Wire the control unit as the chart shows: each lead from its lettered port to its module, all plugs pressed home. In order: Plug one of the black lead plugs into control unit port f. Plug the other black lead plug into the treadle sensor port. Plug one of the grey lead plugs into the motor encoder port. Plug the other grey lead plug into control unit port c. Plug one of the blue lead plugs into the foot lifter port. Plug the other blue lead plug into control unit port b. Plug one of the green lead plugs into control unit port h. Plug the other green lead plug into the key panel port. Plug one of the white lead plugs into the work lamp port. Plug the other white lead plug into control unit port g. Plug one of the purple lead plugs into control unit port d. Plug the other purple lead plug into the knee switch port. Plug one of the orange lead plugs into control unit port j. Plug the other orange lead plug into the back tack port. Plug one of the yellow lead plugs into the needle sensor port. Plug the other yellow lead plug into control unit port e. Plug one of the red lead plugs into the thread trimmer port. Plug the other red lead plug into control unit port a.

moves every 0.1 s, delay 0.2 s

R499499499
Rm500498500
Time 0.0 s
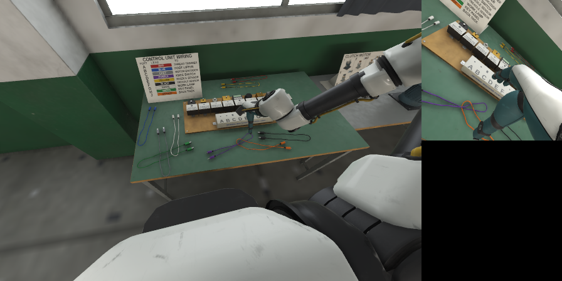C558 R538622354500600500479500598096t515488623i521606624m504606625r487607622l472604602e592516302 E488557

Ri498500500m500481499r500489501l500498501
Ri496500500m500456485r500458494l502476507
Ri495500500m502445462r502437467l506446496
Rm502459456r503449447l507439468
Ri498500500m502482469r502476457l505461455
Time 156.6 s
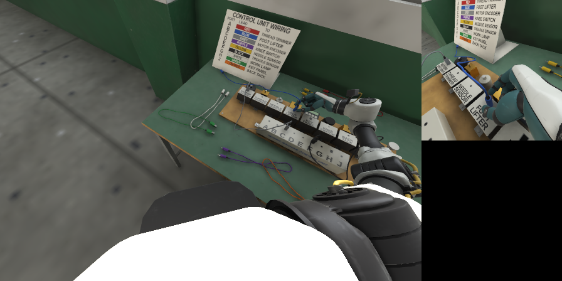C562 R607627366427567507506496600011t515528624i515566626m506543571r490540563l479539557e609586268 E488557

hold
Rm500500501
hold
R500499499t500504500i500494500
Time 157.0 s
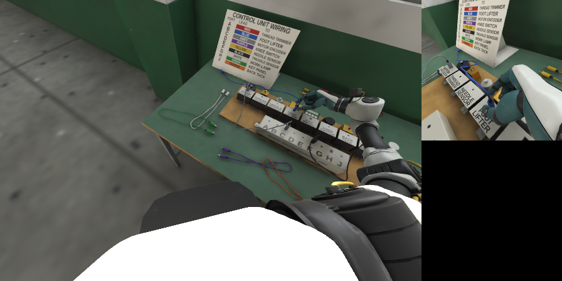C562 R606625366426567508506495600011t515528624i515566626m506543574r490540566l478539559e610585267 E488557

R501500501501500500500
R501500501t500504500i500494500
Rt500504500i501494500
Rt500504500i501494500
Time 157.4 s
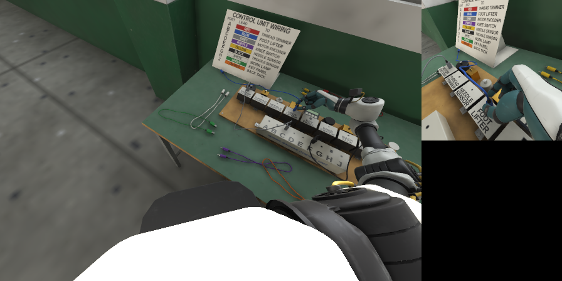C562 R607626367426567509506494600005t515532624i515560626m506543574r490540566l478539559e609586269 E488557

Rt500504500i501494500
Rt500504500i501494499
Rt500501500i500497499
R499498499t500508497i501491496m500500499r500500499l501500499
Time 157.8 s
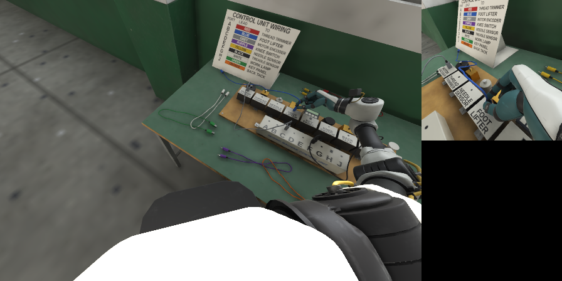C562 R607626367426567509506494600000t515535625i517555626m506543574r490540566l478539559e609586269 E488557

Rt502516494i503484493m500500497r500500497l501500497
Rt502522491i504478490
Rt502521492m500500497r500500497
Rt501517494i502482493m500500497r500500497l501500498
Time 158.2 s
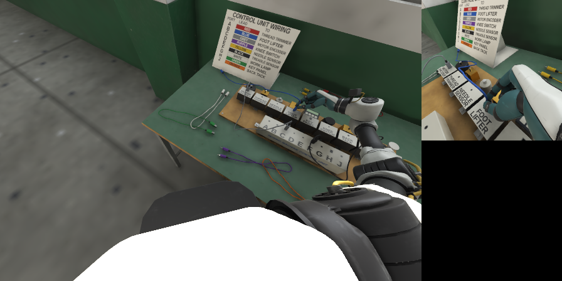C562 R607626367426567508506494600000t516537624i518553625m506543572r490540563l479540557e609586269 E488557

Rt501510497i501490496m500500497l501500498
R498501498t501509497m500500497r500500497l500500498
R498504498t501510497i502490496m500500497l500500498
R498507498m500500497r500501497l500500498
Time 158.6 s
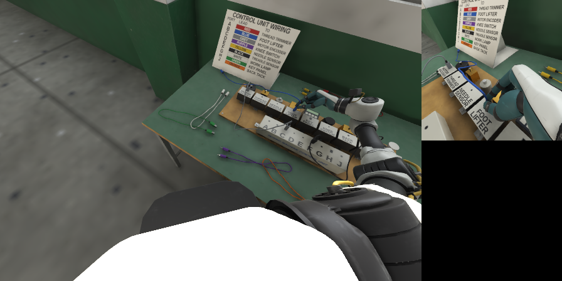C562 R607626367426567509506494600000t516536624i517553625m506543568r490540560l479540554e609586269 E488557

R497509498t500512496i502487495m500500497l500501498
R497510498t500514495i502485494m500500497r500501498l500501498
R498511498t499516494i502483493m500501498r500501498
R499512499t499518493i503482492l500501499
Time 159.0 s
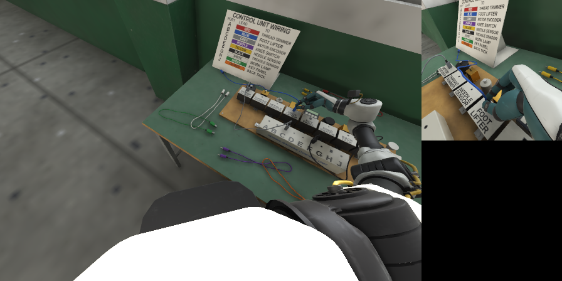C562 R607627368426566509506493600000t518536624i517553625m506544564r490541558l479540552e608588270 E488557

R498511499t499520493i501479491m500501499r500501499
R497510499t498521492i498479490r499502499
R497512498
R497514498i503477489
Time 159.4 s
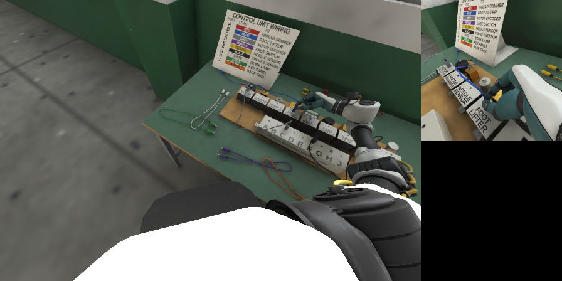C561 R607628368426566509506493600000t519538624i518553626m506545563r490542556l478541551e607588271 E488557

R498515497t499517493i503480491
R497516497498500499500t498512496i502486495m500500501r500500501
R497516498t497506498i501492497m500500503r500499502l501500502
Rm500499504r500499503l501499503
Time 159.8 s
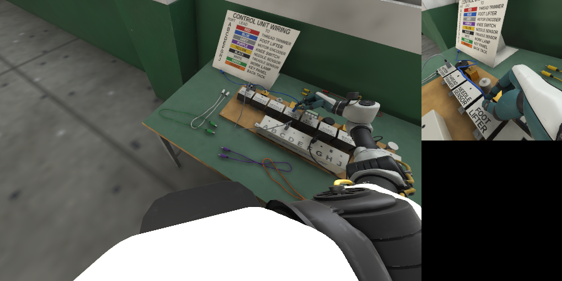C561 R608628368425566510506492599000t519537624i517553626m506545563r490543556l478541551e607589272 E488557

Rm500499504r500499503
hold
Rm500500502r500499502l500499502
hold
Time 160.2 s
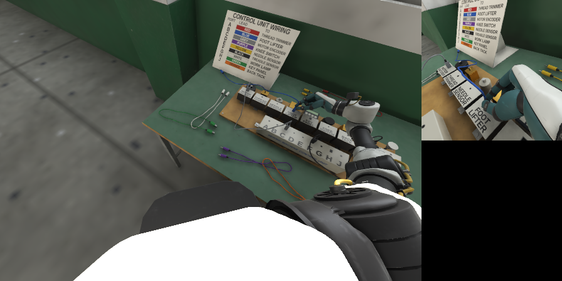C561 R608629368425566510506493600000t519536624i517553626m506544568r490541560l479540554e607589273 E488557

R496511497t497506499i501494498m500500502r500500502
R496504497t496500500i499502500m500500503r500500502l501500502
R496501498t496493500i498510500m500500505r500500502l500500502
R496500499t497491500i498512499r500500502
R497500499t496490500i498513499r500500502l500500502
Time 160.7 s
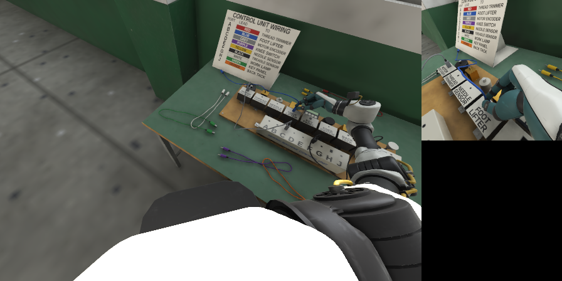C562 R607628367426566509506494600000t518536624i516556626m506544571r490541563l479540557e607588271 E488557

R497497498t497493501i499507500m500500501r500500502
R500494498t499498500i499502500
R504491497i500499500r500499501l501500501
R507489498i500499500r500499501
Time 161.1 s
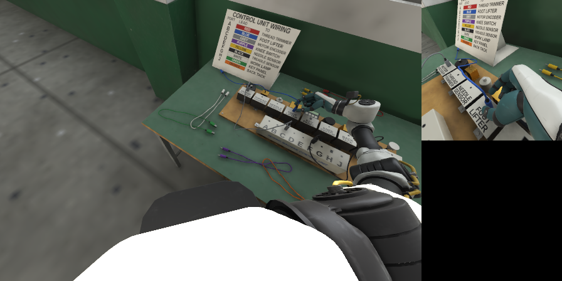C562 R607628367426567508506494600015t514526624i515567625m506544574r490541565l478539559e608588269 E488557

R508487497
R506488498
hold
hold
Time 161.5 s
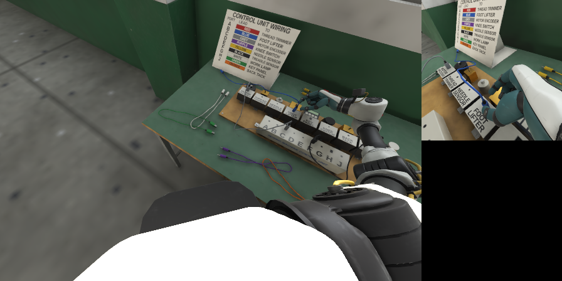C562 R610624367426567509506494600014t514527624i515567625m506544574r490540566l479539559e609585270 E488557

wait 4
R498499498
hold
hold
hold
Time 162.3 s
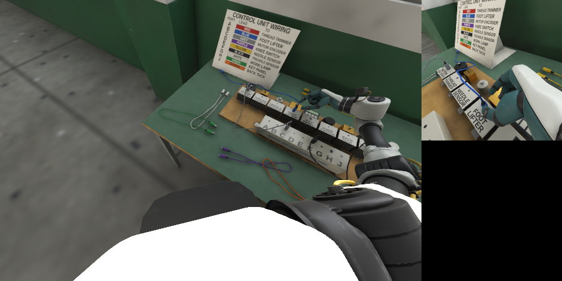C562 R610624367426567508506494600014t514527624i515567625m506544574r490540566l479539559e609585270 E488557

R506490499501500500500t500504500i500496500
R514481501502500499500
R522471504505501496500i500496500
R525467506508501494500t500503500i500495500
R523468509512503493500t500503500
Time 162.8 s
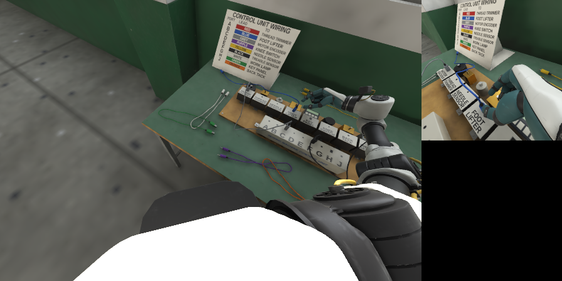C562 R615619368427568511507491599008t515530624i515563625m506544574r490540566l479539559e610582272 E488557

R518474512515504491500t500503500i500495500
R512481514516504490500t500503500i500496500
R508485515516504490500t500503500
R504489515516505490500t500503500i500498500
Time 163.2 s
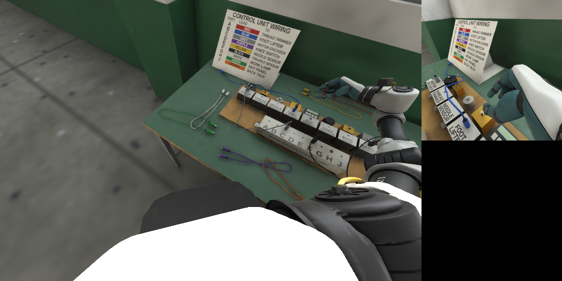C562 R623609373435572524508475596003t515533624i516558626m506544574r490540566l479539559e611579273 E488557

R503492515516507490500t501500500
R503494514515508489500t501504499i501494498m500500499r500500499l500500499
R503496513515508489500t500502500i500499500m500500501r500500501l500499500
R503496510514508488500t500503499i501496499m500500499r500501500
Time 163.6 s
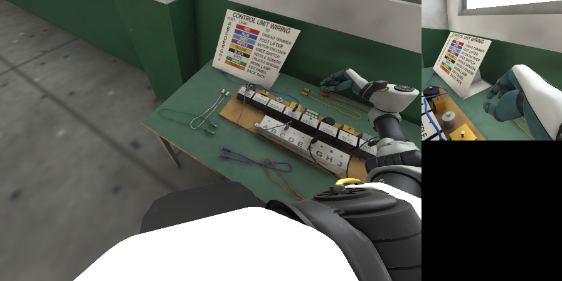C562 R627606380448573545510453588000t515536624i516556626m506544574r490540566l479539559e611580270 E488557

R505495509514507488500t500506498i501494498m500500497r500501498l500500498
R506490508513506488500t500500501i500502501m500500501r500500501l500501500
R507485509514505488500i499504501m500500502r500499501l500500501
R506478509514504488500m500500502
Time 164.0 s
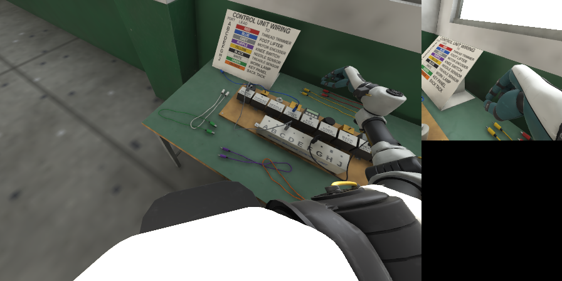C562 R630604386467569565508434575000t515539623i517552625m506544572r490541565l478539558e611583267 E488557

R505472510515503488500
R504468510516503488500
R504465510516504488500
R503464509516504489500
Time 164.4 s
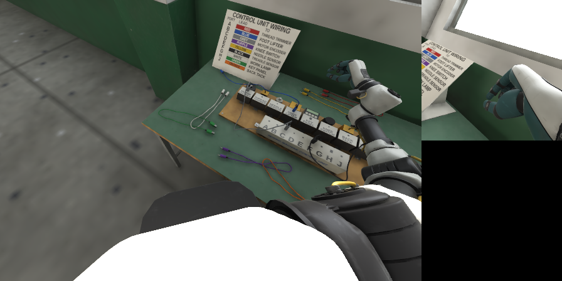C562 R633595391479560577501421562000t515538625i516556625m506544574r490540566l478539560e610583269 E488557

R503463509515504489500
R503466507514505491500
R503470505511505493500
R501476503509504494500
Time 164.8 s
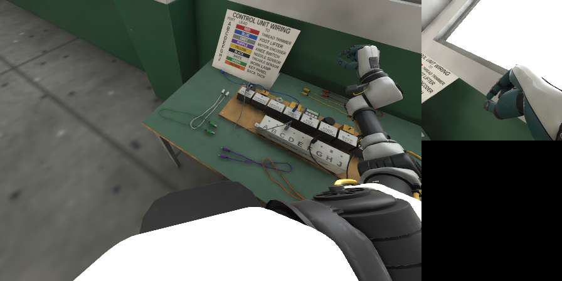C562 R636580396493543590490410542000t515538625i516556625m506544574r490540566l478539560e609583272 E488557

R501482501506502495500
R499489499504501498500
hold
hold
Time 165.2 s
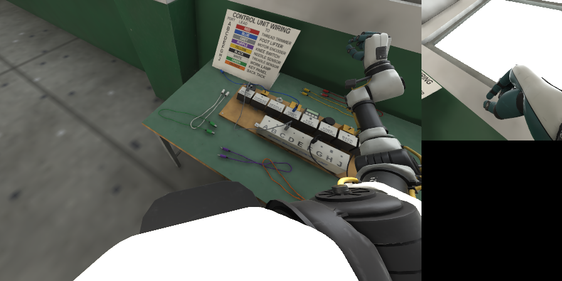C562 R638573398499535594486407535000t515538625i516556625m506544574r490540566l478539560e608583274 E488557

hold
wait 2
R498498496
hold
hold
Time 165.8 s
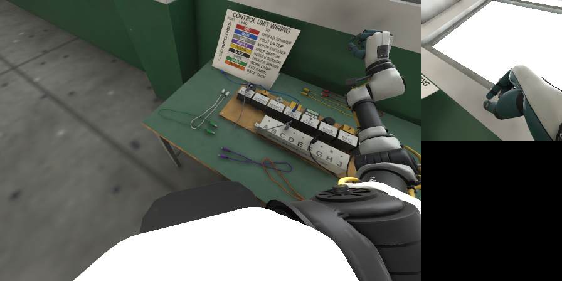C562 R637572398499534594486407534000t515538625i516556625m506544574r490540566l478539560e608583274 E488557

hold
B501501501
B506506507
B516516518
B528527530
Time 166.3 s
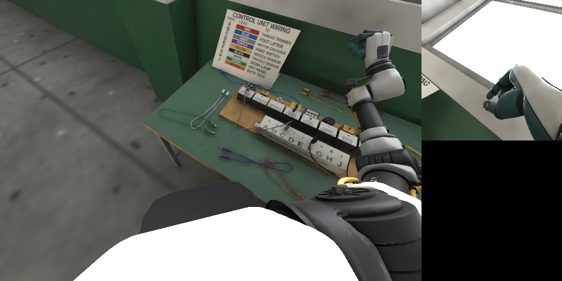C562 R637572398499534594486407534000t515538625i516556625m506544574r490540566l478539560e607583275 E488557

B537536539
B542541545
B542542546
B537537542
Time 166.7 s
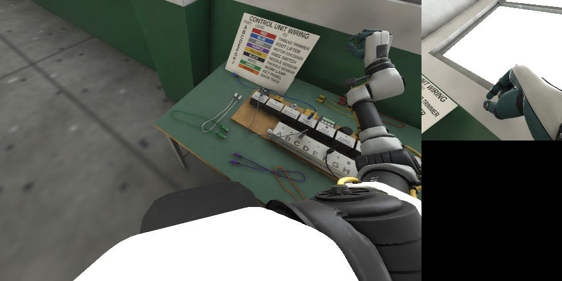C562 R636572398499534594486407534000t515538625i516556625m506544574r490540566l478539560e608583274 E488557

B529529533
B519519522
B509508510
R502499494500500500500 B509503508
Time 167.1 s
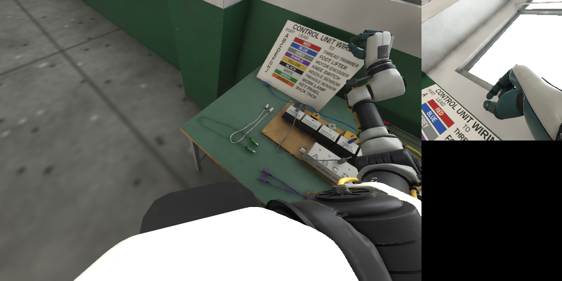C562 R638572397499535594486407534000t515538625i516556625m506544574r490540566l478539560e610582273 E488557

R500499496 B516504513
B527508523
B537511531
B544514537
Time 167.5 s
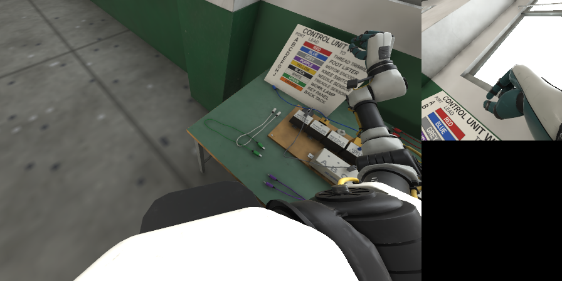C561 R637572398499534594486407534000t515538625i516556625m506544574r490540566l478539560e605583279 E488557

B546515539
B545515539
B542513535
B536511530
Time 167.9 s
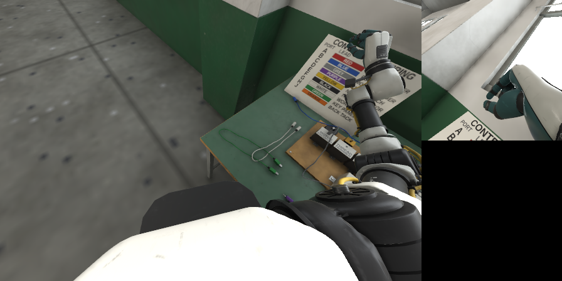C562 R637573398499535594486407534000t515538625i516556625m506544574r490540566l478539560e607583276 E488557

B527508523
R499497495 B516505514
hold
hold
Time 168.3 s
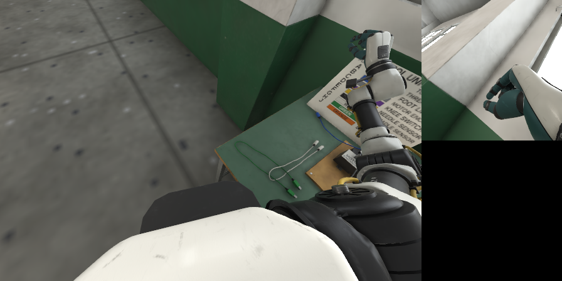C562 R638573397499535594486407534000t515538625i516556625m506544574r490540566l478539560e609582273 E488557

hold
hold
hold
hold
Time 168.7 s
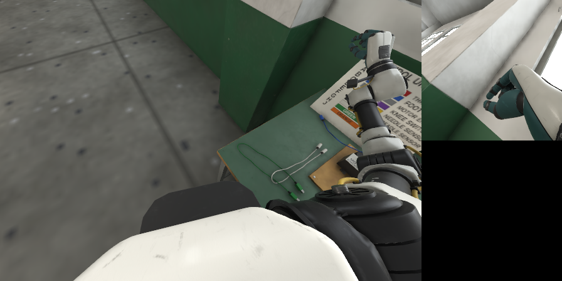C562 R638572398499534594486407534000t515538625i516556625m506544574r490540566l478539560e608583274 E488557

hold
hold
hold
R498488497
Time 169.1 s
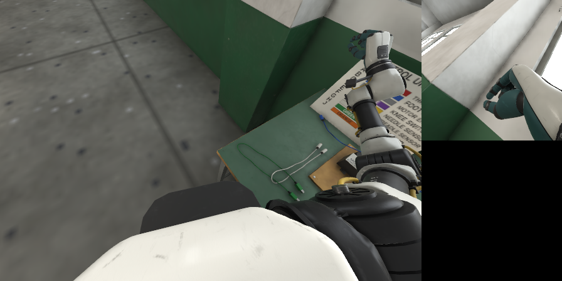C562 R637572398499535594486407534000t515538625i516556625m506544574r490540566l478539560e609583274 E488557

R499477498501500500500
R498464497502500499500
R498459496503500499500
R498458496
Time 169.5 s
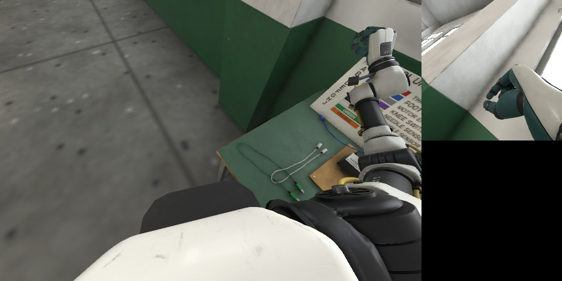C562 R638567398499534594486407533000t515538625i516556625m506544574r490540566l478539560e610579273 E488557

R498463496502499500500
R497470496
R497478496502500499500
R498487496
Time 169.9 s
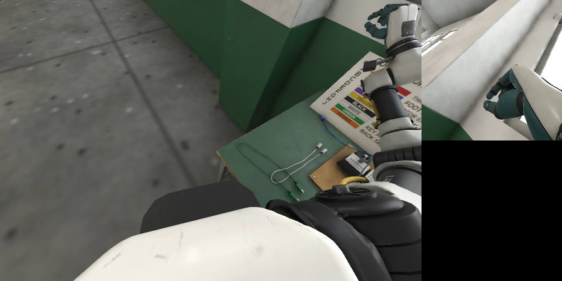C562 R637552398498531595485406531000t515538625i516556625m506544574r490540566l478539560e613573273 E488557

R498494496
R498498497500500500500
hold
hold
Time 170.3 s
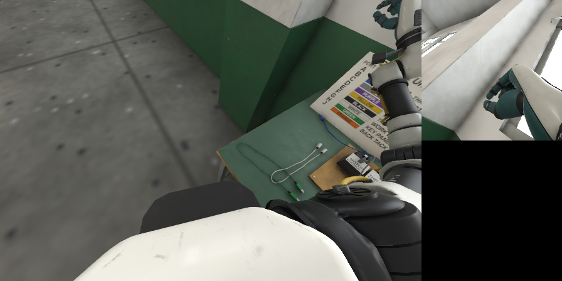C562 R637548397499530595484406529000t515538625i516556625m506544574r490540566l478539560e614571273 E488557

hold
hold
R499498497500501501500
R501498498499501502500
R504497498499502503500
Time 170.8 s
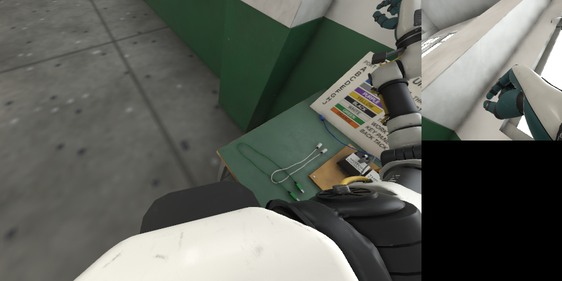C562 R637548397499530595484406529000t515538625i516556625m506544574r490540566l478539560e614571273 E488557

R507498499498504504500
R508498499497505505500
R510499500496506506500
R512500500496507507500
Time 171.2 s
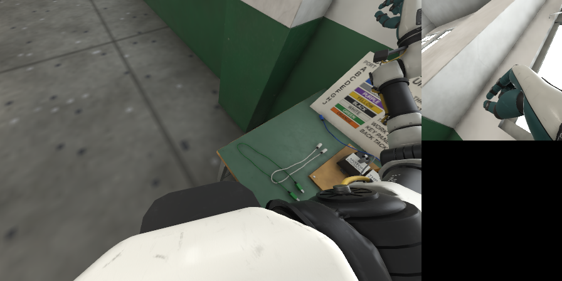C562 R640548398501532595490406532000t515538625i516556625m506544574r490540566l478539560e614571273 E488557

R513501500495507509500
R513504500493507510500e502494498
R512506499491507511500
R510509499490507512500
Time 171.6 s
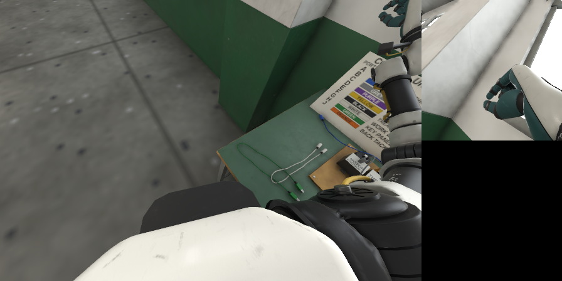C562 R646549399505539592504408539000t515538625i516556625m506544574r490540566l478539560e614570273 E488557

R510513498488507512500
R509518497486506511500
R511524493483506506500
R514529488481504499500
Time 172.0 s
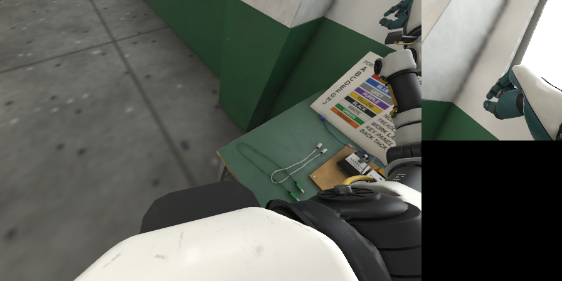C562 R651555399506553585522417551000t515538625i516556625m506544574r490540566l478539560e615568273 E488557

R516531485481502492500
R516529483483499489500
R515529482483498487500
R514527480483496487500
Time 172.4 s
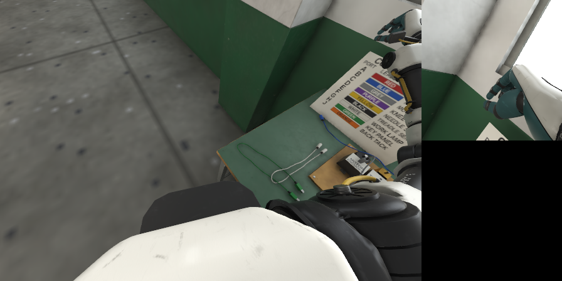C562 R658568395512572568523431569000t515538625i516556625m506544574r490540566l478539560e617563271 E488557

R511526480483494487500
R509523479483492487500
R506523478483491488500
R503520477484489488500
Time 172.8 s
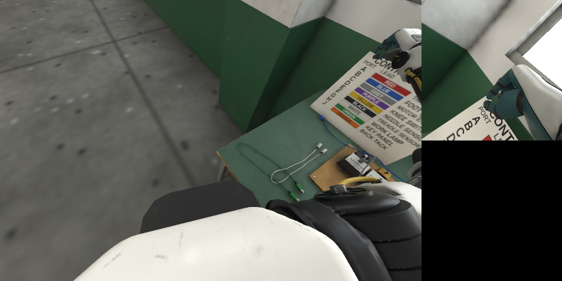C562 R664580388521583552507446584000t515538625i516556625m506544574r490540566l478539560e618559269 E488557

R501519477485487488500
R499515478487485489500
R497513479488484490500
R495510480489483490500
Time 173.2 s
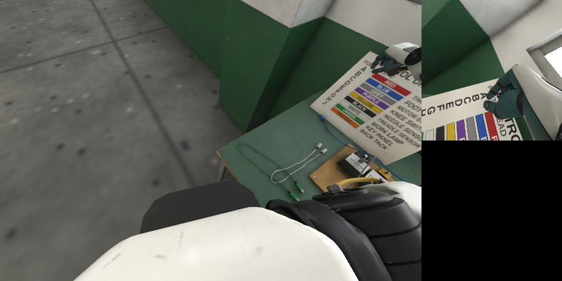C562 R667590378529589536482468593000t515538625i516556625m506544574r490540566l478539560e619553268 E488557

R492508481491483491500
R490506482492482492500
R489503483494481492500
R487501485496480493500
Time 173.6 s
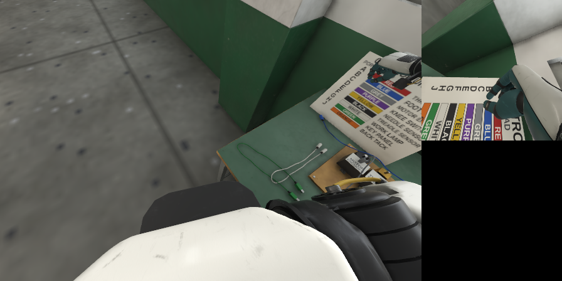C562 R665595372533589531457484589000t515538625i516556625m506544574r490540566l478539560e620547267 E488557

R487499486497481493500
R486497488498481494500
R485495490500482495500e499491500
R485494491502483495500e498490502
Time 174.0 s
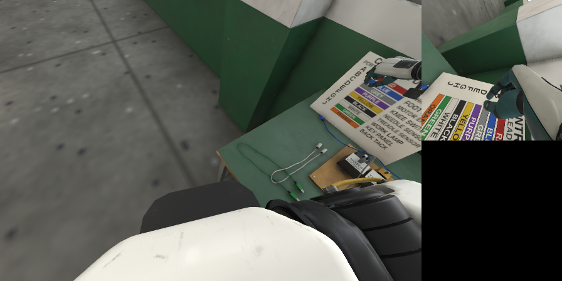C562 R661595368532587536434494575000t515538625i516556625m506544574r490540566l478539560e620544267 E488557

R486493492502484495500e498490502
R485492494503484496500e499494500
R485492495503485496500e499496501
R487491496504487497500e500496500
